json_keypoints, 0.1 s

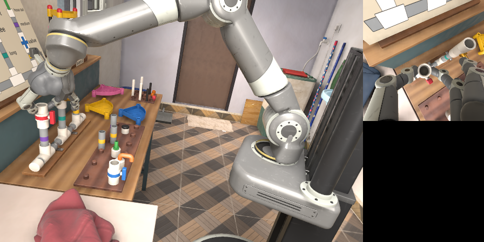R 742 268 195, 55 -16 -82, -21 -98 4, 25, tips 0 -23 175, 30 95 176, 0 25 177, -30 95 176. Base. Camera 122 792 544, 29 -86 -42, -91 -38 15
{"arm": {"points": [677.0, 286.5, 294.1, 747.2, 290.0, 194.2, 737.5, 245.7, 196.2], "thumb": [0.0, -23.4, 174.6], "index": [30.3, 94.8, 176.2], "middle": [0.0, 25.3, 176.8], "ring": [-30.3, 94.8, 176.2]}, "base": [0.0, 0.0, 0.000]}

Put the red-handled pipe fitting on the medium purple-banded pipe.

{"arm": {"points": [677.7, 286.5, 282.8, 745.6, 283.0, 182.8, 739.0, 253.0, 184.1], "thumb": [0.0, 1.8, 163.6], "index": [30.3, 94.9, 176.2], "middle": [0.0, -14.8, 157.3], "ring": [-30.3, 94.9, 176.2]}, "base": [-0.1, 0.0, 0.000]}
